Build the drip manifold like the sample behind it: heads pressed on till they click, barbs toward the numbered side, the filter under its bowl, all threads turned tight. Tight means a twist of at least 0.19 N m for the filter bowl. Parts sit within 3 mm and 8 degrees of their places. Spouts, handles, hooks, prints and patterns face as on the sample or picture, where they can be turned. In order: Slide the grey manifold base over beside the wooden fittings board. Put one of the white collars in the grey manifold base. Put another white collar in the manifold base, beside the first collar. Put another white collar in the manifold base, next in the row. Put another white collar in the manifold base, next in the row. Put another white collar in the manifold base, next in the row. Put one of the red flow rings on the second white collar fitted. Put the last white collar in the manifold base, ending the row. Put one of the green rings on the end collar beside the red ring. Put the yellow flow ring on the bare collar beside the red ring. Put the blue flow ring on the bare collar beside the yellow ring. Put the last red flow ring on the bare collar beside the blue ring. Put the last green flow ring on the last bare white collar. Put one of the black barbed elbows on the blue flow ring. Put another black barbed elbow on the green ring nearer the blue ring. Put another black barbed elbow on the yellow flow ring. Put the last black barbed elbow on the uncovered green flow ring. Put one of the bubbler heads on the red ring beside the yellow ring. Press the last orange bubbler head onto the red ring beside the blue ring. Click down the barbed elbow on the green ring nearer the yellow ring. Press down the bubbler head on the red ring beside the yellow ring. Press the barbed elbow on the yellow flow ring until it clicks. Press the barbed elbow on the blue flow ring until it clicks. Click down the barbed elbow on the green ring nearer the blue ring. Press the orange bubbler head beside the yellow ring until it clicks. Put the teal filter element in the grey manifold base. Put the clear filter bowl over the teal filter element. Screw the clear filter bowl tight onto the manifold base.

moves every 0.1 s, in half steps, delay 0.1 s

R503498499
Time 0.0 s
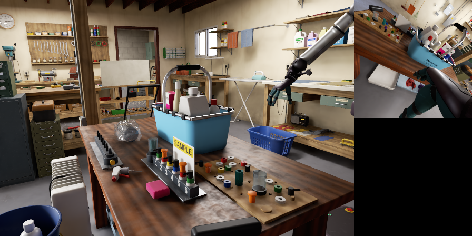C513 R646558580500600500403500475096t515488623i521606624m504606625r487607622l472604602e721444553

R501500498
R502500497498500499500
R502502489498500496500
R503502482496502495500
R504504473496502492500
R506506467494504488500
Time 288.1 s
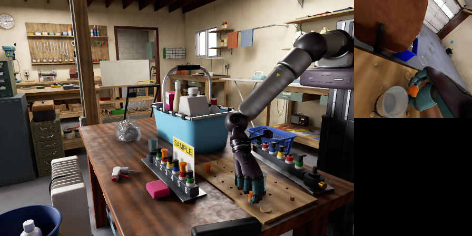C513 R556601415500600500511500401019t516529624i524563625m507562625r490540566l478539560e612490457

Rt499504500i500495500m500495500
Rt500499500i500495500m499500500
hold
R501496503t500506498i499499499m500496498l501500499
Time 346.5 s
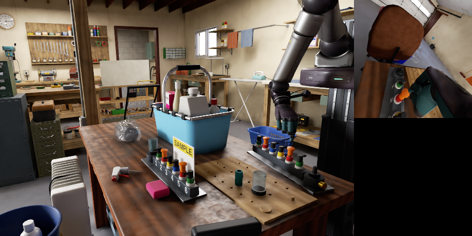C513 R609573469501599489485490402000t521544580i518548625m506544575r490540566l478539560e618451459

R502498497518500503500
R500498500512500501500
hold
R501500503
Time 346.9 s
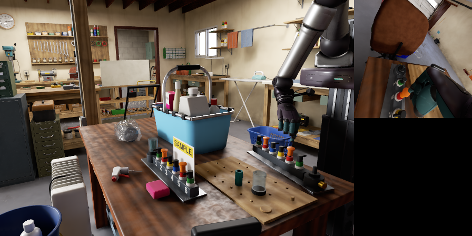C513 R609573469500600499485499401000t521544580i518548625m506544575r490540566l478539560e625447456

R502500501502500501500
hold
hold
hold
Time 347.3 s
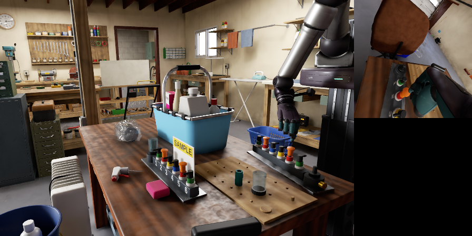C513 R609573468500600500485500401000t521544580i518548625m506544575r490540566l478539560e626446455

hold
Rt500500503i499503501m500500501
Rt499497520i499519504m500501513
Rt497479539i501539503m499513534
Rt495455538i505545499m499543545
Rt496452521i505538495m501554533l501500500
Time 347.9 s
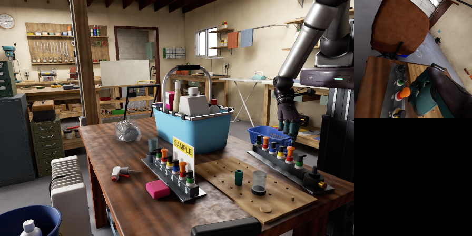C513 R609573468500600500485500401002t520540603i517568629m505545592r490540566l478539560e626446455

Rt497465503i505524495m502543513
Rt499483498m501525502
Ri502506498m500511500
hold
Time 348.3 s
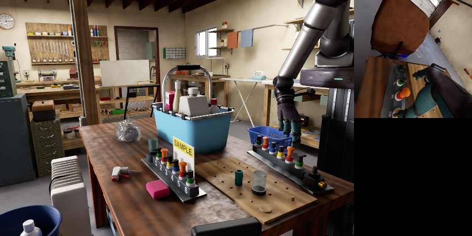C513 R609573468500600500485500401096t515490623i523603625m506602625r490540566l478539560e626446455

Rt500503501i501499500m500499500
Rt500516501i500489500m500488500
Rt500513501i500490500
Rt500512500i500492499m500488500
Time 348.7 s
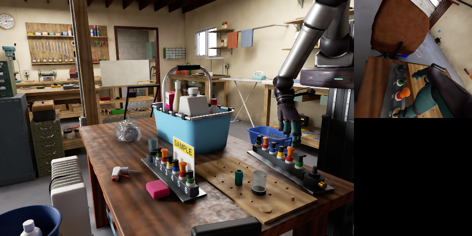C513 R609573468500600500485500401084t515498625i523595627m506599625r490540566l479539560e626446455

Rt500511500i501491499m500488500
Rt500513500i500489500m500488500
Rt500513500i500488500m500488500
Rt500511500i500488500m500488500
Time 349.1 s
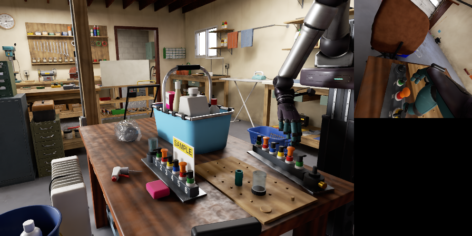C513 R609573468500600500485500401056t515512625i524583625m506584625r490540566l479539560e626446455

Rt500509500i500488500m500488500
Rt500509500i500488500m500488500
Rt500510500i500488500m500488500
Rt500511500i500494500m500489500
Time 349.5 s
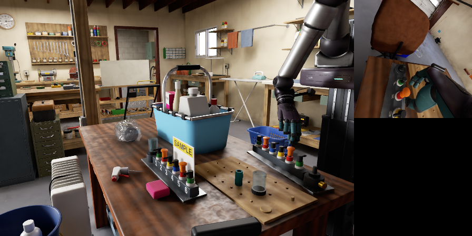C513 R609573468500600500485500401028t515524625i524567626m506568626r490540566l479539560e626446455

Rt500504500i500494500m500494500
Rt500504500m500497500
Rt500506498i500496499m500497499r500500499
Rt502517494i499492497m500492496r500500497l500500498
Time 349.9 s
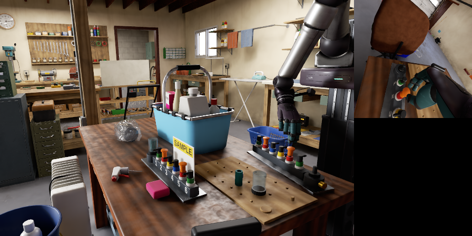C513 R609573468500600500485500401013t515532625i524560626m506560626r490540566l479539560e626446455

Rt500501500i500500499m501500500r500501500l501500500
Ri500502501m500503501r500500501l500500501
hold
R501500503
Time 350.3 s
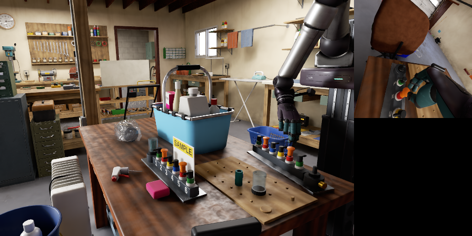C513 R609573468500600500485500401008t515536624i524559625m506559625r490540566l479539560e626446455

hold
R501502503
hold
R502502501
hold
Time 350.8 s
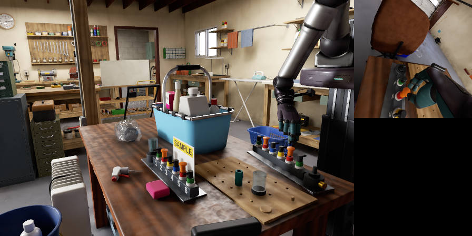C513 R609574468500600500485500401009t515535624i524559625m506559625r490540566l478539560e626447455

R502502501
hold
R502502501
R500502500
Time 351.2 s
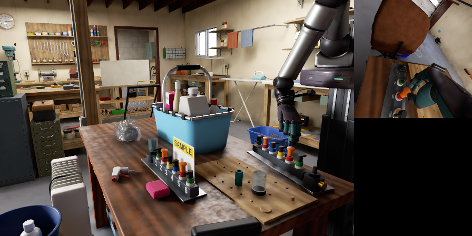C513 R609574468500600500485500401009t515535624i524559625m506559625r490540566l478539560e626447455

hold
R499502502
R501502503
R502504501
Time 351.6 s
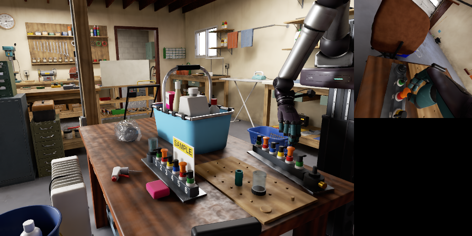C513 R609575468500600500485500401009t515535624i524559625m506559625r490540566l478539560e626448455

hold
R502502501
R502502501
hold
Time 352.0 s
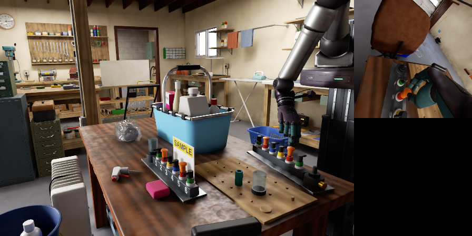C513 R609575468500600500485500401009t515535624i524559625m506559625r490540566l478539560e626448455

R502502501
R501502503
R501502503
R501502503
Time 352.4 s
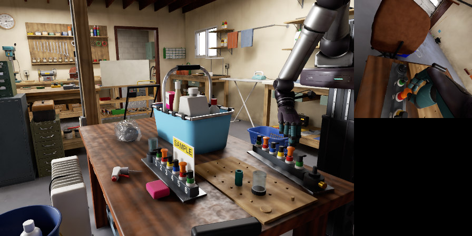C513 R609576468500600500485500401009t515535624i524559625m506559625r490540566l478539560e626449455

R502502501
hold
hold
hold
R501500503
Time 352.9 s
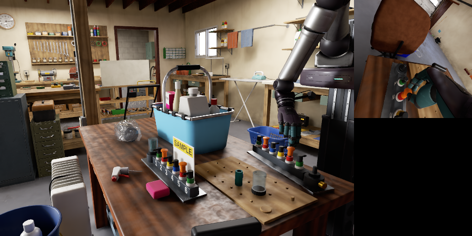C513 R609576468500600500485500401009t515535624i524559625m506559625r490540566l478539560e626449455

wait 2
R501500503
R502504501
R502508501
R501510503
R501508503
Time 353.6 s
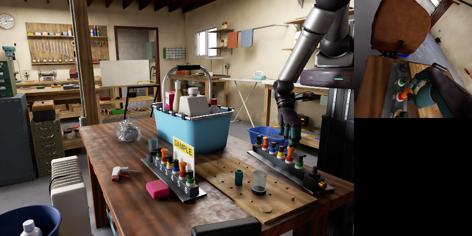C513 R609577467500600500485500401009t515535624i524559625m506559625r490540566l478539560e625450454

R499506504
hold
R501502506
R502502508
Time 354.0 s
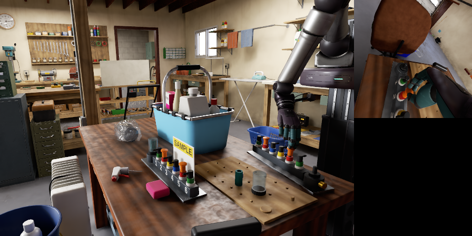C513 R609578468500600500485500401009t515535624i524559625m506559625r490540566l478539560e624451454

Rt500499500
R502504508
R502506508
hold
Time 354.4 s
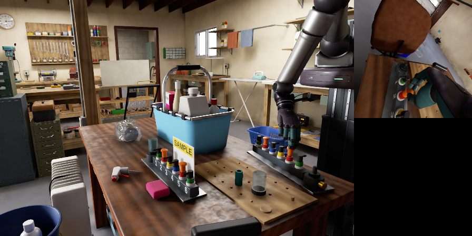C513 R609578468500600500485500401011t515534624i524559625m506561625r490540566l478539560e624452454

R503508507m500498501
hold
hold
hold
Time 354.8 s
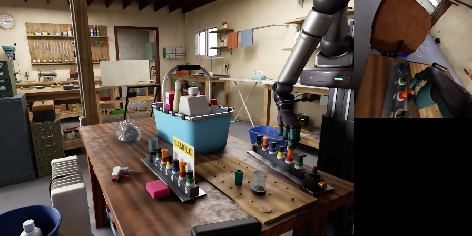C513 R609579468499600499485499401011t515534624i524559625m506560625r490540566l478539560e624452455

R505508511m501498501
Rt500501500
R505508513
R505508513m500500502
hold
